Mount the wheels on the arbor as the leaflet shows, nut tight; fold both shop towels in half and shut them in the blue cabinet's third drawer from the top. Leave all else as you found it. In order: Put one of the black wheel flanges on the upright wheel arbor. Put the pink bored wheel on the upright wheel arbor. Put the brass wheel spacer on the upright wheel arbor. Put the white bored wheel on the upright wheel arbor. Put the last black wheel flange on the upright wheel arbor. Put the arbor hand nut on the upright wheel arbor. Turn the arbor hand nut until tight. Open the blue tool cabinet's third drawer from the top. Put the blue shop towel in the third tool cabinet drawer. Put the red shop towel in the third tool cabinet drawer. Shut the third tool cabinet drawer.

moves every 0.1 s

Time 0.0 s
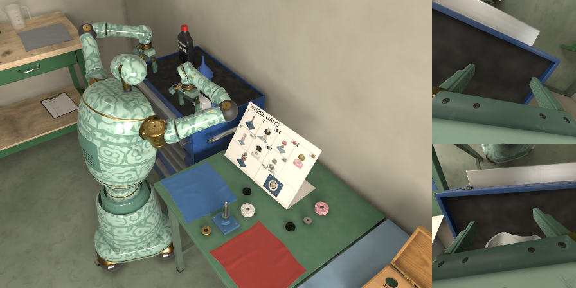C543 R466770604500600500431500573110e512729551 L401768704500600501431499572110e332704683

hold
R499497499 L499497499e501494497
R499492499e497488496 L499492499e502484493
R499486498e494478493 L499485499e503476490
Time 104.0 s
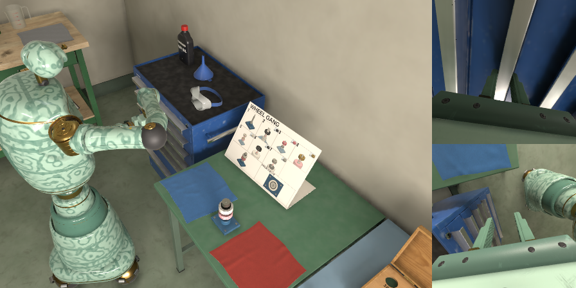C543 R431763542499600501418500443040e446697473 L406831660582509557508400505025e314786591

L491501494
L482501488
L473501481498500501500
L464500475
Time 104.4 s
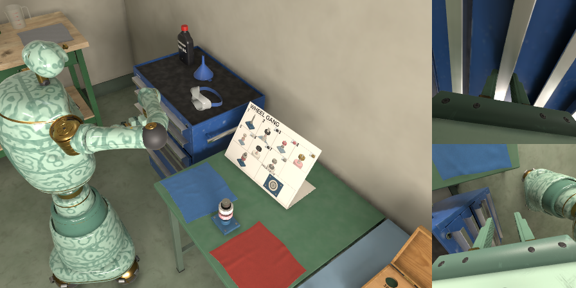C543 R431763543499600501418500443040e446697473 L401831656582509557508400505025e307788586

L459500472
L457500471
L457500471
L457499470499500500500
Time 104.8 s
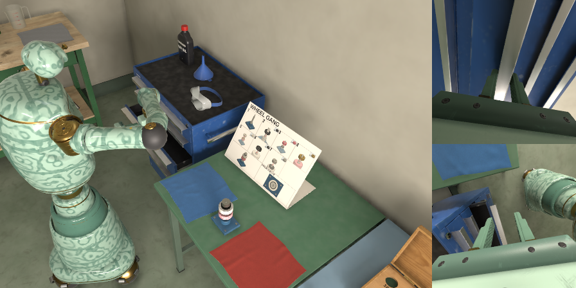C543 R431763543499600501418500443040e446697473 L382831643582510557508400505026e290787573

L457499470
L457499470
L457499470
L457499470
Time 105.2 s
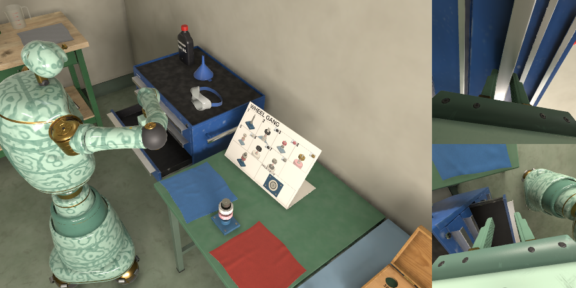C543 R431763543499600501418500443040e446697473 L363831630582509556508400505025e275781562

L457498470499499500500
L458498471
L459498471
L464498475
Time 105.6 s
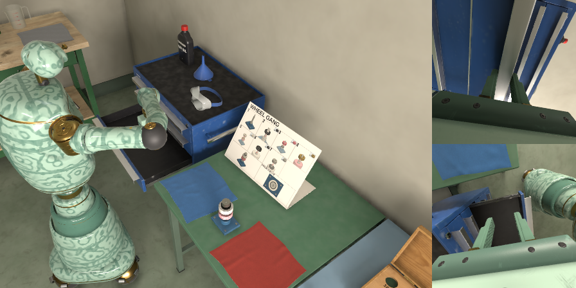C543 R431763543499600501418500443040e446697473 L344831617582509556508400504025e264772553

L472498480
L483498488
L493498495
hold
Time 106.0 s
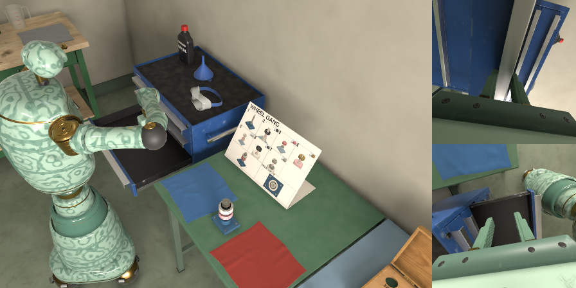C543 R431763543499600501418500443040e446697473 L336831611582508556507400504025e260768550

hold
L500499500500500500500
hold
hold
hold
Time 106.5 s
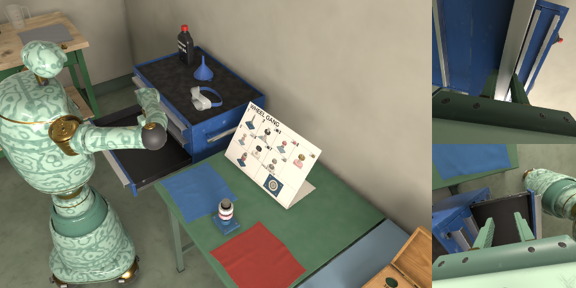C543 R431763543499600501418500443040e446697473 L336831611582508556507400504025e260769550

L500500500500500500500
hold
hold
hold
R496499513500500500495 L500500500499500501529
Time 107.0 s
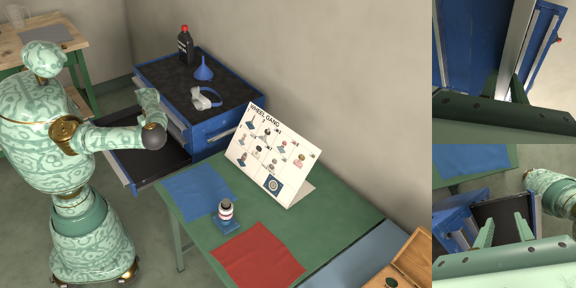C543 R431763542499600501418500443040e446697473 L336831611582507556506400503025e261769550

R493499528 L498499499
R491500538500499500500 L488496492498499502500
R489499541 L479490485
R490498534500499499500 L485472489499500501500
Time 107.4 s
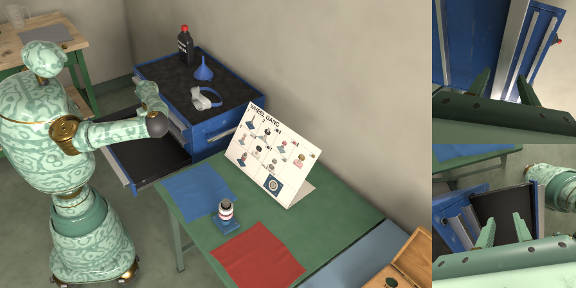C543 R427763558499600500418499443035e447695489 L331829608582509557507400505054e257764547

R493499525 L497456497498502501482
R497499514 L514457504491506501500
L530467507483510501500
L542477505474513502500
